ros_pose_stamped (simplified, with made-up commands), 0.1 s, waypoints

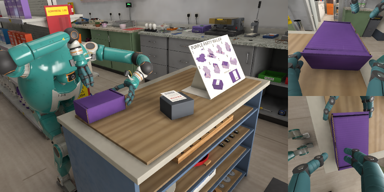R 459 -61 145, 18 6 -98, 96 -21 17, 40, tips 0 -29 146, 12 28 147, -12 28 147. L 552 42 54, -13 -87 -47, -99 15 0, 126, tips 0 89 137, 12 -88 138, -12 -88 138. Base. Camera 1350 -627 513, -62 68 -41, 75 66 -5
right_pose: {position: {x: 0.4585, y: -0.0613, z: 0.1447}, orientation: {x: 0.771, y: 0.629, z: 0.091, w: 0.035}}
right_gripper: {position: 0.0396}
right_thumb: {thumb_x: 0.0000, thumb_y: -0.0290, thumb_z: 0.1457}
right_index: {index_x: 0.0115, index_y: 0.0278, index_z: 0.1466}
right_middle: {middle_x: -0.0115, middle_y: 0.0276, middle_z: 0.1469}
left_pose: {position: {x: 0.5523, y: 0.0416, z: 0.0542}, orientation: {x: 0.560, y: -0.651, z: 0.335, w: 0.388}}
left_gripper: {position: 0.1261}
left_thumb: {thumb_x: 0.0000, thumb_y: 0.0895, thumb_z: 0.1367}
left_index: {index_x: 0.0115, index_y: -0.0883, index_z: 0.1377}
left_middle: {middle_x: -0.0115, middle_y: -0.0881, middle_z: 0.1383}
base: {forward: 0.0000, left: 0.0000, turn_left: 0.000}

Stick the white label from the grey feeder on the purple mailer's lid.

right_pose: {position: {x: 0.4583, y: -0.0611, z: 0.1440}, orientation: {x: 0.771, y: 0.629, z: 0.091, w: 0.035}}
right_gripper: {position: 0.0394}
right_thumb: {thumb_x: 0.0000, thumb_y: -0.0291, thumb_z: 0.1459}
right_index: {index_x: 0.0115, index_y: 0.0275, index_z: 0.1466}
right_middle: {middle_x: -0.0115, middle_y: 0.0277, middle_z: 0.1468}
left_pose: {position: {x: 0.5522, y: 0.0412, z: 0.0543}, orientation: {x: 0.559, y: -0.652, z: 0.334, w: 0.389}}
left_thumb: {thumb_x: 0.0000, thumb_y: 0.0893, thumb_z: 0.1368}
left_index: {index_x: 0.0115, index_y: -0.0885, index_z: 0.1373}
left_middle: {middle_x: -0.0115, middle_y: -0.0885, middle_z: 0.1380}
base: {forward: 0.0004, left: 0.0005, turn_left: 0.000}
